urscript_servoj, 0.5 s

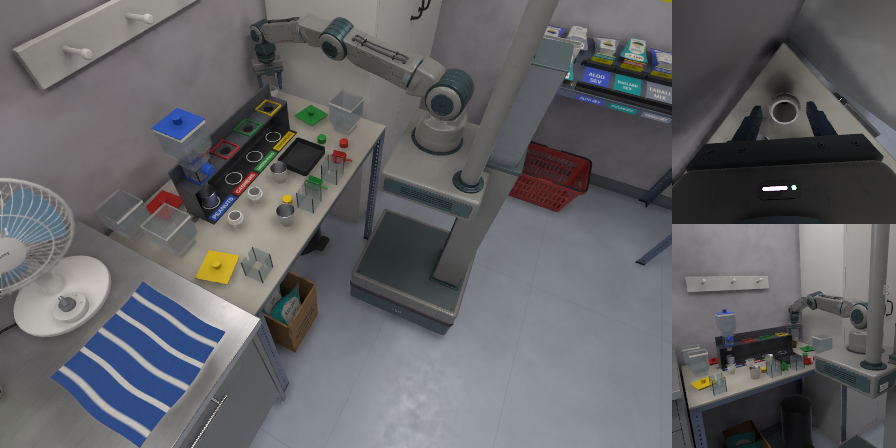R joints 5 76 -14 34 14 71 32, 769 -114 54, -1 0 -100, -71 -70 1, 64. Torso joints 549. Base. Camera -49 995 940, 26 -54 -80, -90 -43 0
servoj([0.0890, 1.3223, -0.2482, 0.5996, 0.2514, 1.2434, 0.5573])
rq_move(107)
set_torso([0.549])
set_base([0.000, 0.000, 0.0000])

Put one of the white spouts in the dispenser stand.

servoj([0.0888, 1.3079, -0.2452, 0.6288, 0.2545, 1.2226, 0.5504])
rq_move(181)
